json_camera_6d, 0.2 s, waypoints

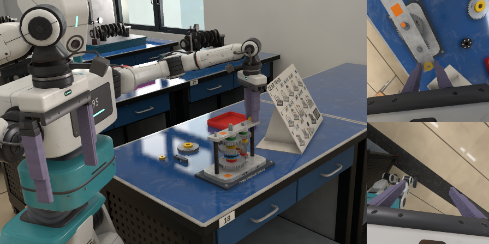R -198 94 753, 6 94 34, -34 34 -88, 128. L 254 -19 1597, 6 94 34, -38 -30 88, 36. Base. Camera 731, -6 -94 -34
{"right": {"position": [-0.198, 0.094, 0.753], "rotation": [0.938, 0.063, -0.342, -0.342, 0.342, -0.875], "gripper": 0.128}, "left": {"position": [0.254, -0.019, 1.597], "rotation": [-0.923, 0.186, -0.338, -0.380, -0.296, 0.876], "gripper": 0.036}, "base": [0.000, 0.000, 0.000]}

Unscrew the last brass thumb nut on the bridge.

{"right": {"position": [-0.198, 0.094, 0.753], "rotation": [0.938, 0.063, -0.342, -0.342, 0.342, -0.875], "gripper": 0.128}, "left": {"position": [0.254, -0.019, 1.598], "rotation": [-0.979, 0.125, -0.163, -0.196, -0.326, 0.925], "gripper": 0.014}, "base": [0.000, 0.000, 0.000]}
